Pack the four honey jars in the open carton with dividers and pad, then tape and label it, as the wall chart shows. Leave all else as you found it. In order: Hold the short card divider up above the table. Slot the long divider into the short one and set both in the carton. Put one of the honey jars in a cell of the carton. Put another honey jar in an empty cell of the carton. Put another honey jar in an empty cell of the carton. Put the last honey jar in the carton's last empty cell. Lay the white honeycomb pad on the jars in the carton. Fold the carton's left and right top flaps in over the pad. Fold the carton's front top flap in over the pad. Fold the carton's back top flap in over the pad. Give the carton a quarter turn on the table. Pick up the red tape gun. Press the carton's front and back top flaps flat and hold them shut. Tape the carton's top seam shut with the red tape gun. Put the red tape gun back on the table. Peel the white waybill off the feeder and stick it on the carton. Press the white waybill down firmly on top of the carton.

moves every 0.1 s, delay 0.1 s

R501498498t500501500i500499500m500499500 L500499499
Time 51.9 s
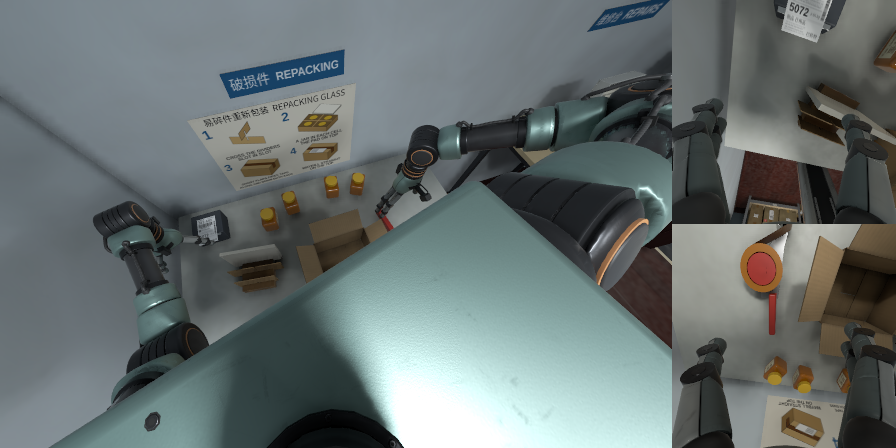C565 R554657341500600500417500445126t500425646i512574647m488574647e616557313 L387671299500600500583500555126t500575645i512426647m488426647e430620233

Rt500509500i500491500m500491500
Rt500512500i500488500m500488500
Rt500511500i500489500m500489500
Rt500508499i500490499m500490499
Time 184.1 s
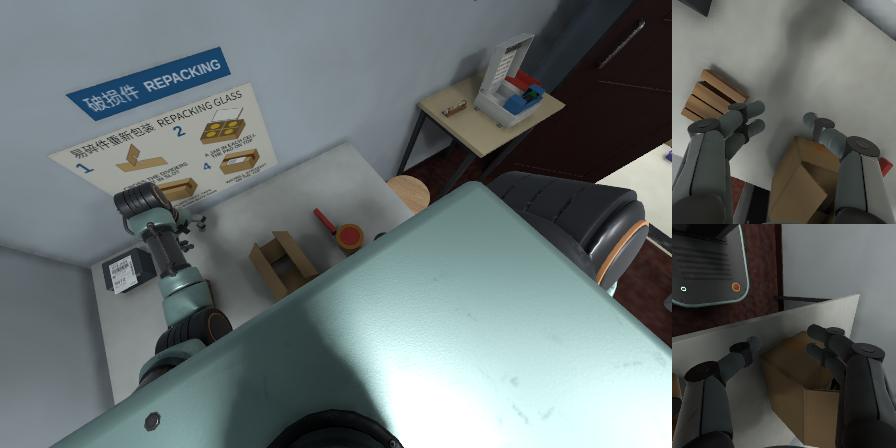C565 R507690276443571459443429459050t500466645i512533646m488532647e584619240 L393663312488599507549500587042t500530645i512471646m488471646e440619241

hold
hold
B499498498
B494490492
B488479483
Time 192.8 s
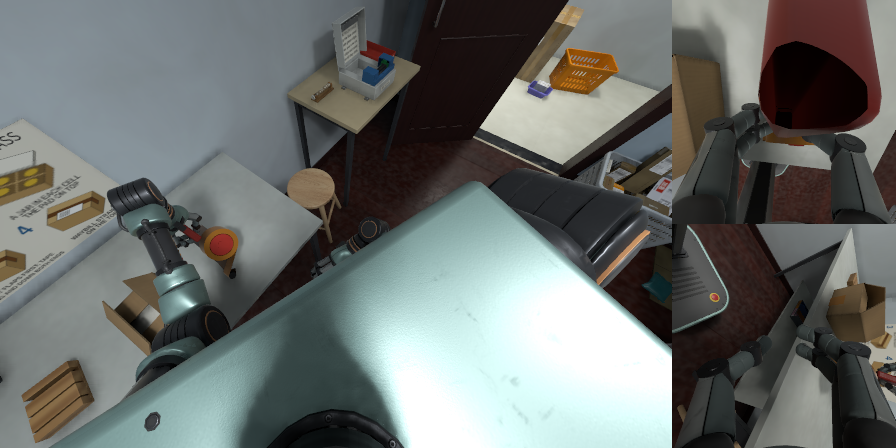C565 R491680285434561456434425497024t500479646i512520647m488519647e574624246 L392659312490599507552499586016t500518645i512485646m488484646e440618241

R469480517478515497500t500505500i500495500m500496500 L511461489502521490500
R471481515478514498500t500503501i500497501 L516471484508522492500
R472480515476513498500t500500502i500498501 L519479481513521495500
R471479516475512497500t500506498i500496499m500495498 L523485478516521495500
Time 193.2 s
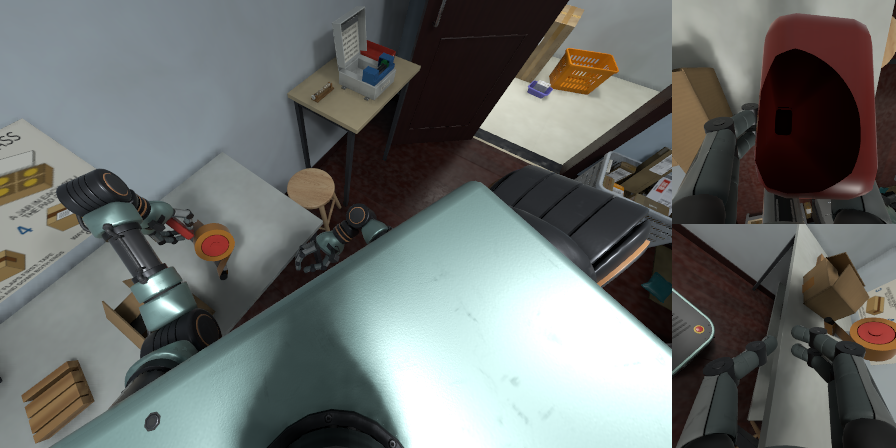C565 R476670293426547452434436539015t500483645i512516647m488515647e563629255 L399644306504598519576485563016t500518645i512485646m488484646e436620235

R471480516476510497500t500501500i500498500m500499500 L524489477515521494500
R469480517475509497500 L525493477512522492500
R467479518474508496500 L524496478510523491500
R467479519474507496500 L523499480509523489500
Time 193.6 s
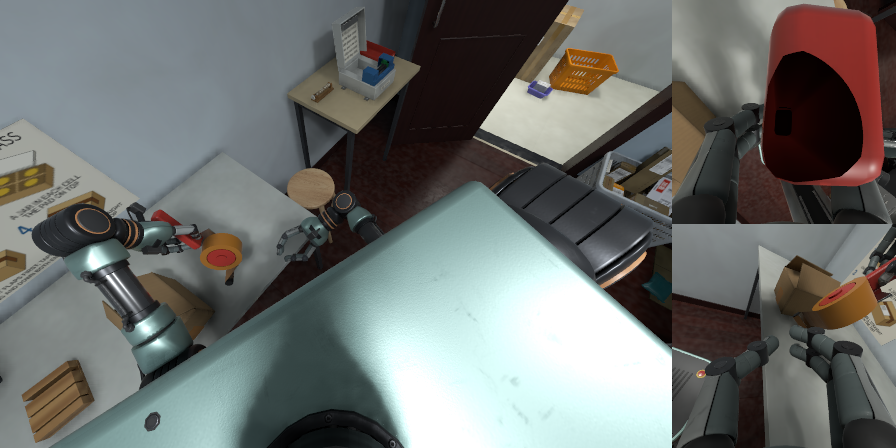C565 R462661300421533448438459567012t500485645i512514646m488514647e552630265 L409641298521592533589468532016t500518645i512485646m488484646e434626221

R465477519474505496500 L522500480508524488500
R463475520475504496500 L522501480507524487500
R463475520477502496500 L521502481507523487500
R470480517482501497500 L522503481509522487500
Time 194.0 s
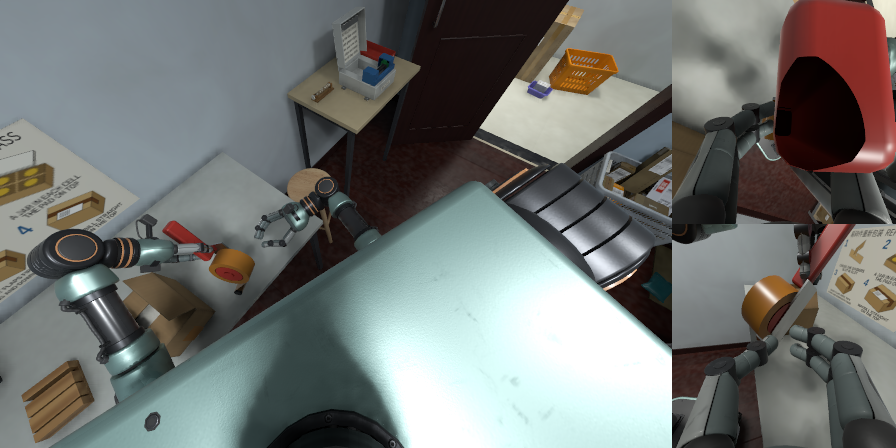C565 R449653307420520444441486580012t500485645i512514646m488514647e542630273 L418642291543584532589454501016t500518645i512485646m488484646e430626212

R479485511489500498500 L522502481511522488500
R491492505495500499500 L522502481512522488500
L522502481512521488500
L522502482513520488500
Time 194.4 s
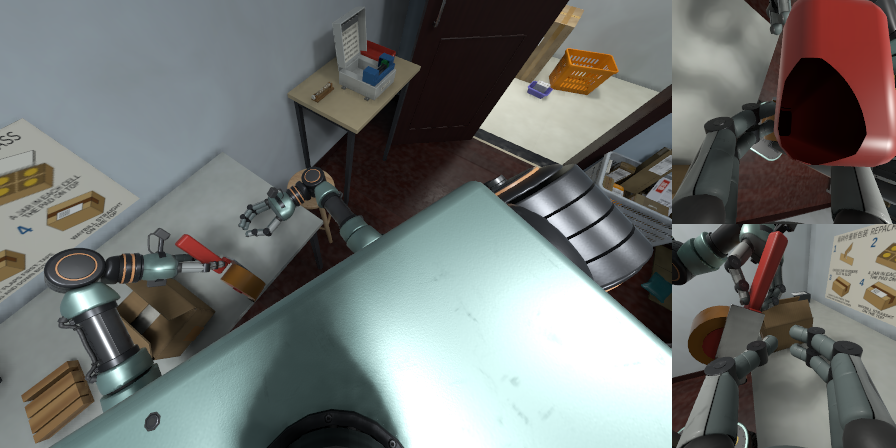C565 R441648311420514441441500580012t500485645i512514646m488514647e533627282 L428643283568569526573443462016t500518645i512485646m488484646e427626202

L522502482514519487500
L521502482516517487500
L522503481518515487500
L522503481520512488500
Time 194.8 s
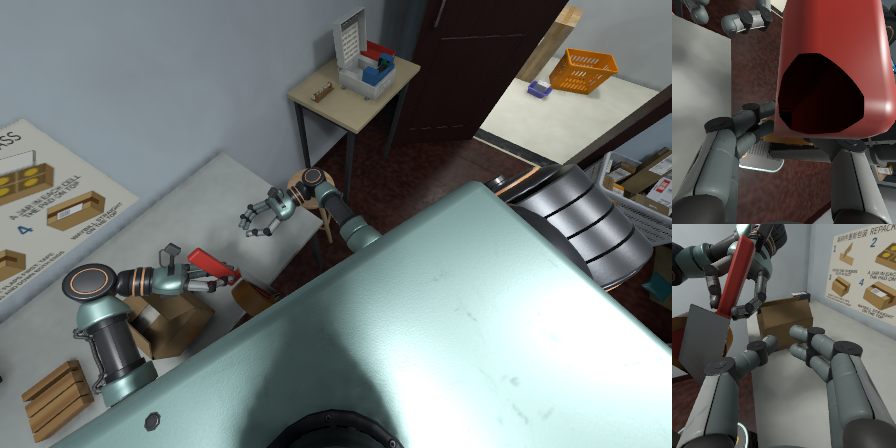C565 R441648311420514441441500581012t500485645i512514646m488514647e533627281 L437645275584550521549445433016t500518645i512485646m488484646e430627196

R501499499 L522503481522510489500
L523503480523507489500
L524503480523505489500
L525503480524503489500
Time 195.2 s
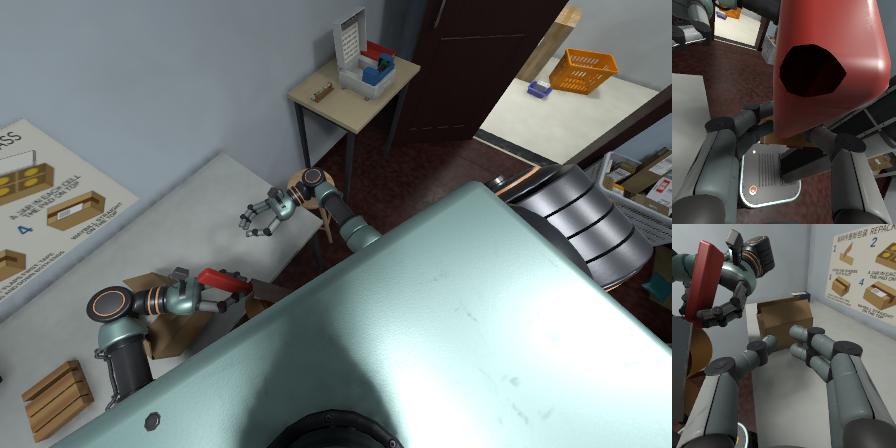C565 R441648311420514441441500581012t500485645i512514646m488514647e533627282 L447646268593529524534465413016t500518645i512485647m488484646e435627186

L525503480525502489500
L526503478525500490500
L526503478525498490500
L527504477525496491500
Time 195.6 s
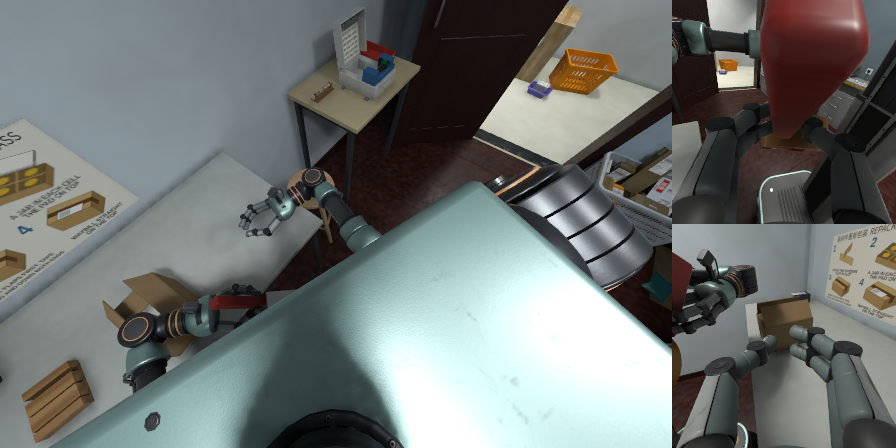C565 R441648312420514441441500581012t500485645i512514646m488514647e533627282 L457647259595506530531494405016t500517645i512485647m488484646e443626176

L529504477525495491500
L531504475525493492500
L532504474524492493500
L532504474523490494500
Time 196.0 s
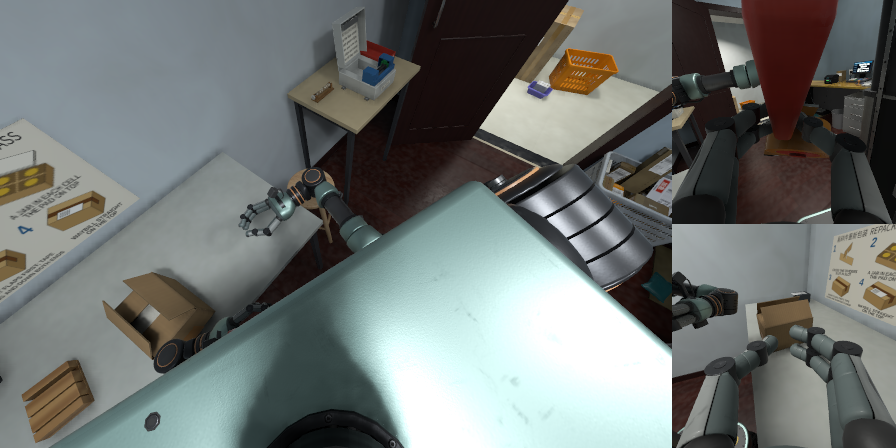C565 R441648312420514441441500581012t500485645i512514646m488514647e533627282 L468649251592487537539520410016t500517645i512484647m488484646e452624170

L532504474521490495500
L527503478517491496500
L520501484511494497500
L510500492506497499500
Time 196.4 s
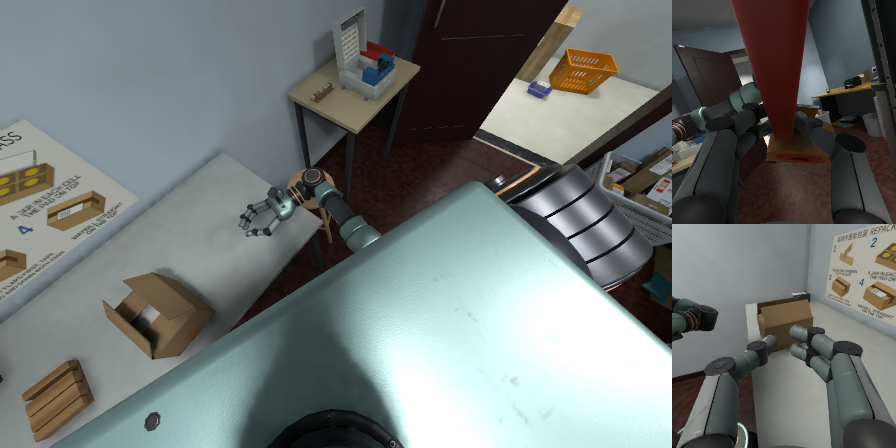C565 R441648312420514441441500581012t500485645i512514646m488514647e533627282 L480650241585470544553541426016t500517645i512484647m488484646e466620163

L504499497
hold
hold
Lt500477489i500519491m500517494
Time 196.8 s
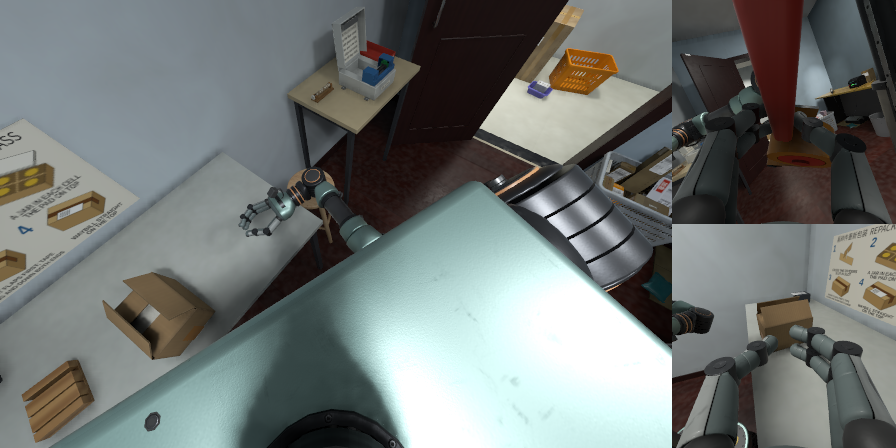C565 R441648312420514441441500581012t500485645i512514646m488514647e533627282 L481650241584469544553542427016t500517645i512484648m488484646e467620163

B503506506
L501499499501500499500 B507517518
B512531531
B516543542
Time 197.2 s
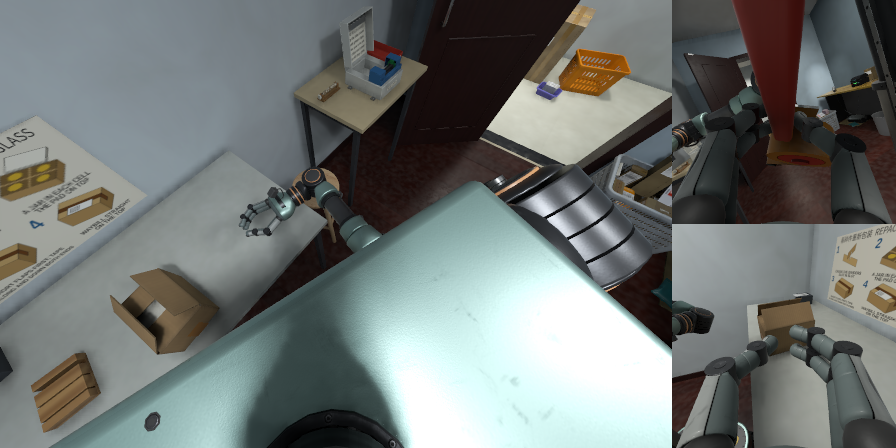C565 R440648311420513441441499581012t500485645i512514646m488514647e530627281 L480650240584469544553542427016t500517645i512484647m488484646e464620162

B520552550
R495500498500500499500 B522558556
B523560560
B522560561
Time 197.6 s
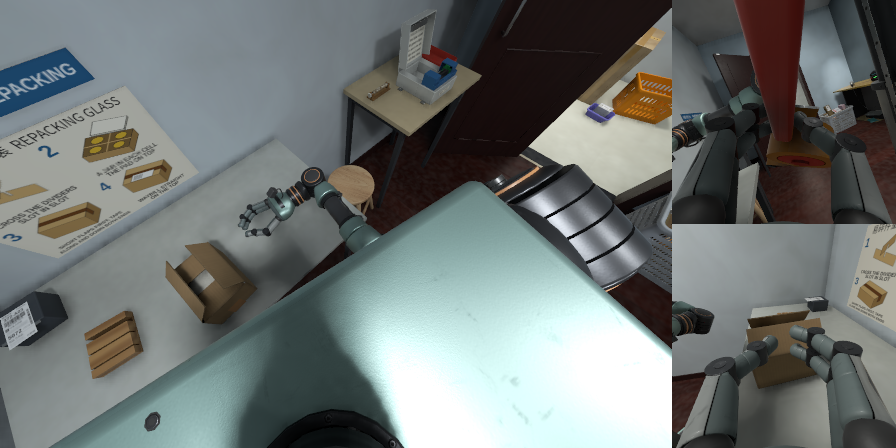C565 R441648312420514441441500581012t500485645i512514646m488514647e538627282 L481651240584469544554542427016t500517645i512484647m488484646e469620164

R503498498 B520557558
B518551551
B516542542
B513532532
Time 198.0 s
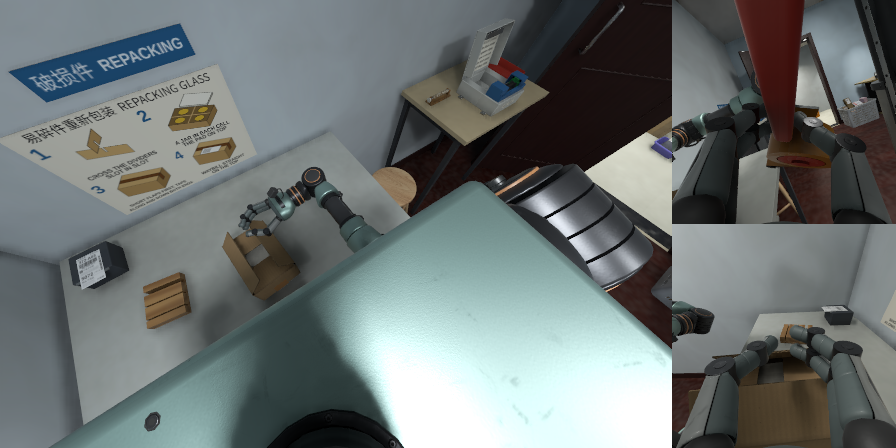C565 R441648312420514441441500581012t500485645i512514646m488514647e534627282 L482651240584469544554542427016t500517645i512484648m488484646e468619163

B508519519
hold
hold
hold
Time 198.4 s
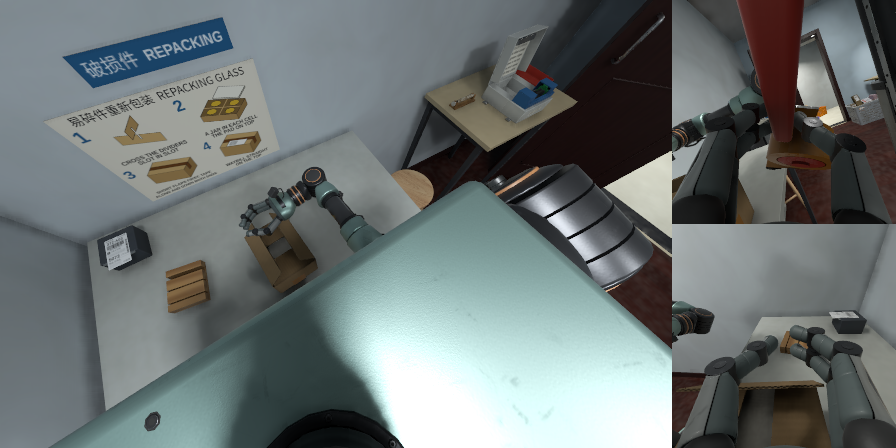C565 R442648312420514441441500581012t500485645i512514646m488514647e535627282 L482651241584469544554542427016t500517645i512484648m488484646e469619163

hold
Li500520490m500516494
hold
hold
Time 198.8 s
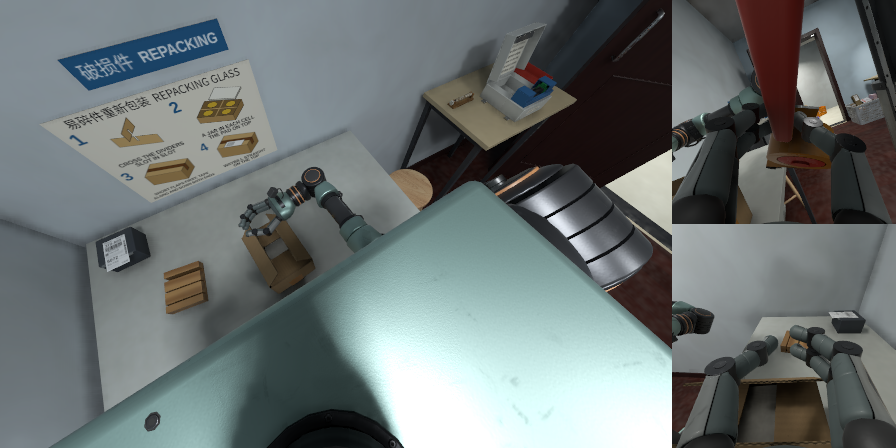C565 R441648312420514441441500581012t500485645i512514646m488514647e533627282 L481650241584469544554542427016t500517645i512484647m488484646e467620163

hold
hold
Lt500479490i500519491m500515495
Lt500481492i500517492m500513496
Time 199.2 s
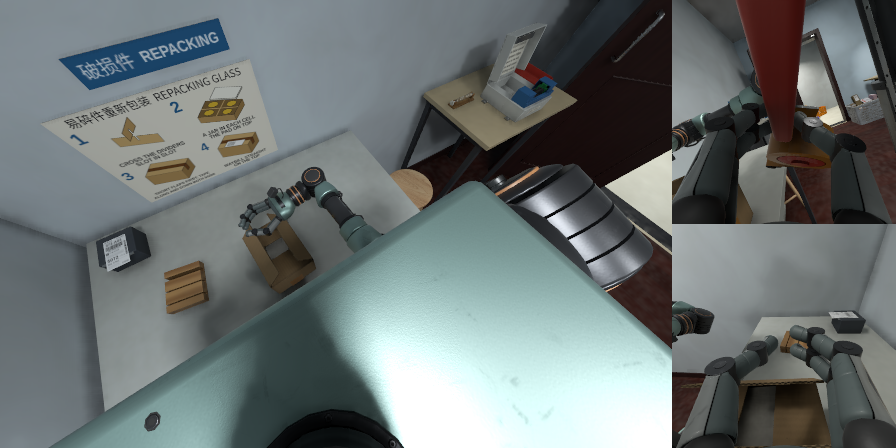C565 R441648312420514441441500581012t500485645i512514646m488514647e533627282 L481650241584469544554542427016t500517645i512484647m488484646e466620163

Lt500483493i500516493m500511497
Lt500484493i500515493
Lt500485494m500510497
Li500514494
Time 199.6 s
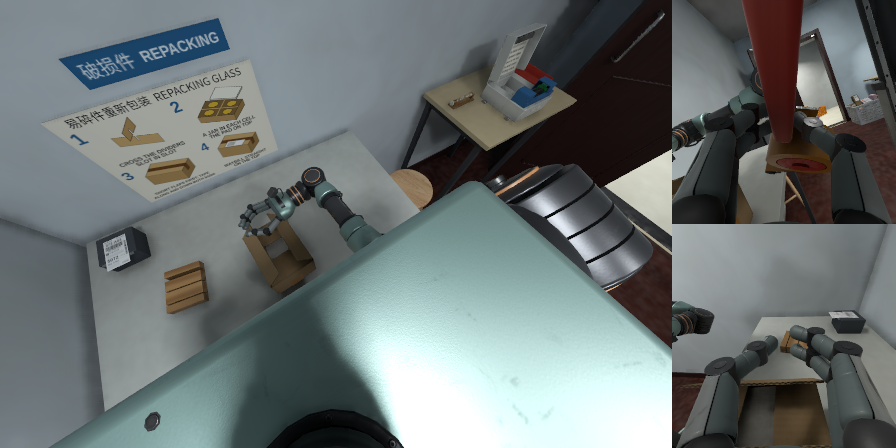C565 R441648312420514441441500581012t500485645i512514646m488514647e533627282 L481650241584469544554542427016t500517645i512483647m488484646e467620163

Lt500486495m500509498
hold
R500499500 L501498499t500484494i500516493m500510497
R497499503500502500500 L501493499502498503500t500478490i500521491m500515495
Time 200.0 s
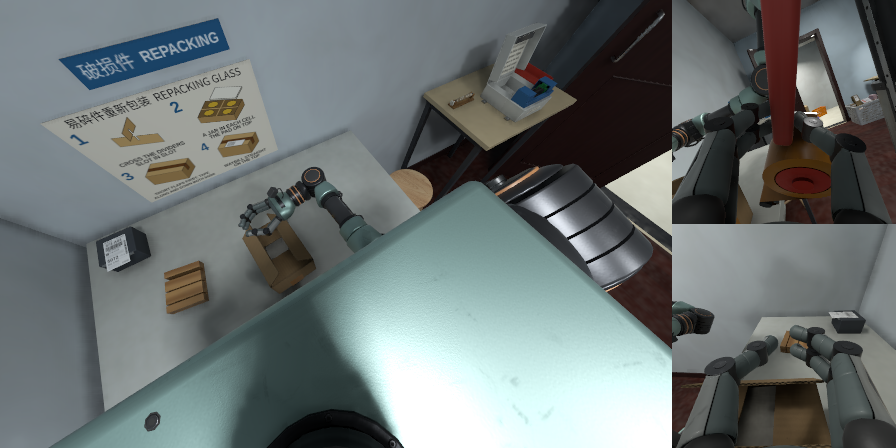C565 R441648312420514441441500581012t500485645i512514646m488514647e533627282 L481650241584469544554542427017t500517645i512483647m488484646e467620163

R495499506500503500500 L503487499503495506500t500477489i500521490
R494498508500503500500 L506481499505491511500m500515494
R495498507500503500500 L508479500507489514500i500521490
L511480501508488517500
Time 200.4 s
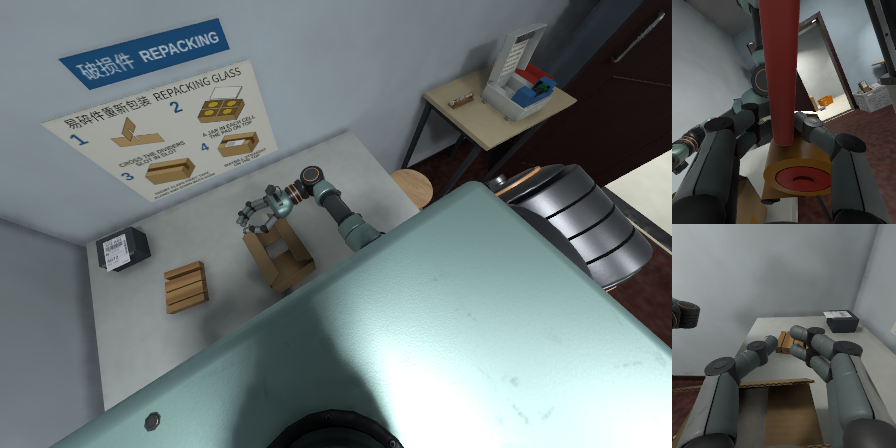C565 R438648315418514444444500583012t500485645i512514646m488514647e532626283 L482645241583476550554552434016t500517645i512484647m488484646e468616157

L513483501507488518500
R500499499 L515486501507488518500
L516488502507489518500
L517491503506489519500
